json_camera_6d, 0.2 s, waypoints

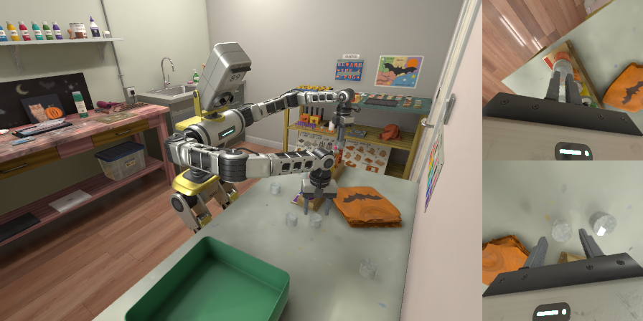R 269 181 877, 5 89 45, -99 -1 11, 61. L 492 -111 1213, 5 90 44, 16 43 -89, 12. Base. Camera 632, -4 -89 -45
{"right": {"position": [0.269, 0.181, 0.877], "rotation": [-0.104, 0.456, -0.884, -0.994, -0.007, 0.113], "gripper": 0.061}, "left": {"position": [0.492, -0.111, 1.213], "rotation": [0.987, -0.115, 0.117, 0.155, 0.430, -0.890], "gripper": 0.012}, "base": [0.000, 0.000, 0.000]}

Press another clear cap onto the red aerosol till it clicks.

{"right": {"position": [0.272, 0.207, 0.890], "rotation": [-0.104, 0.456, -0.884, -0.994, -0.012, 0.110], "gripper": 0.061}, "left": {"position": [0.493, -0.098, 1.220], "rotation": [0.987, -0.101, 0.124, 0.156, 0.436, -0.887], "gripper": 0.012}, "base": [0.000, 0.000, 0.000]}
